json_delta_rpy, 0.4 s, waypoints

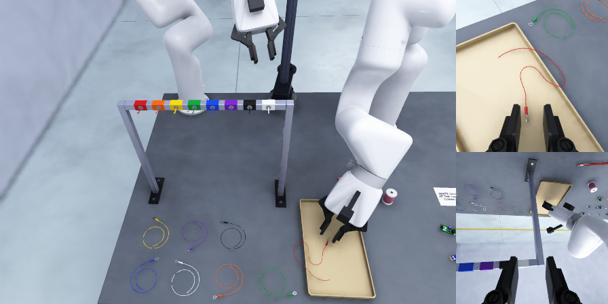R 258 -29 377, 61 33 -72, -40 91 9, 32. L 506 203 55, 51 -33 -80, -37 -92 14, 26. Camera 938 98 796, -63 -22 -75, -26 96 -6

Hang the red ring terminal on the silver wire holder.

{"right": {"position": {"x": -0.1, "y": -0.1, "z": 0.1}, "rotation": {"roll": 0.0, "pitch": -0.1, "yaw": 0.0}}, "left": {"position": {"x": -2.2, "y": -2.5, "z": 4.3}, "rotation": {"roll": 6.9, "pitch": -4.7, "yaw": 0.8}}}
